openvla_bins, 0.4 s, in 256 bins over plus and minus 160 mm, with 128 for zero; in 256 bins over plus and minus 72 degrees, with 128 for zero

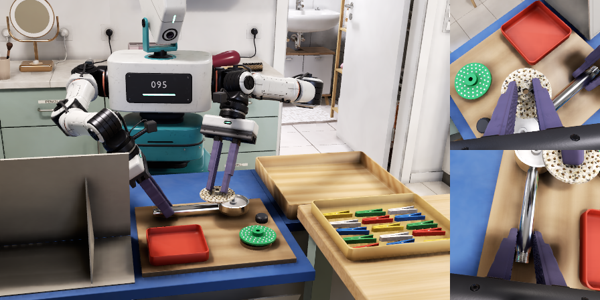R -142 143 1312, 50 77 40, 21 35 -91, 25. L -18 87 1265, -20 96 -17, -94 -14 31, 24. Base. Camera 634, 2 -94 -35

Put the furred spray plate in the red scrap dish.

128 128 128 128 128 128 1 89 150 74 127 138 132 0 128 128 128
